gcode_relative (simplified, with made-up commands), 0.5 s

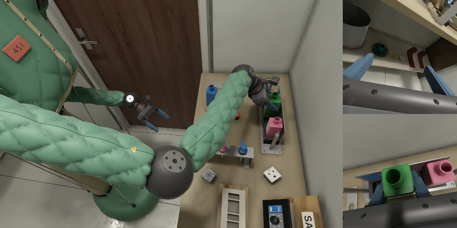R 919 102 938, 66 -6 -75, -10 -100 0, 45. L 397 130 756, 79 -43 -44, -31 -89 33, 110. Base. Camera 666 -476 1693, -19 57 -80, 98 9 -17

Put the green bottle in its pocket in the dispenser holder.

T1 G91 G1 X8.2 Y-1.4 Z-5.0 A0.0 B0.0 C-0.6 S35.6
